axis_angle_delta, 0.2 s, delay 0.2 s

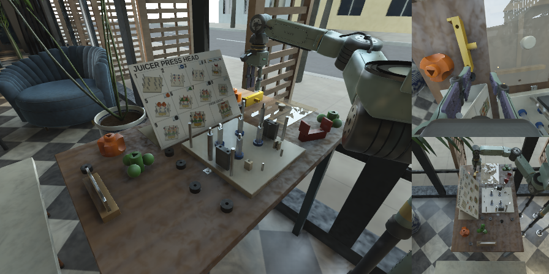R 740 -302 117, -1 1 -100, -98 19 1, 39. Base. Camera 200 458 422, 64 -55 -54, -66 -75 -1

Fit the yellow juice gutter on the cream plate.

position: 2.9 -5.1 -2.6; rotation: -0.08 -0.02 1.00 9.6
base: 0.0 0.0 0.0
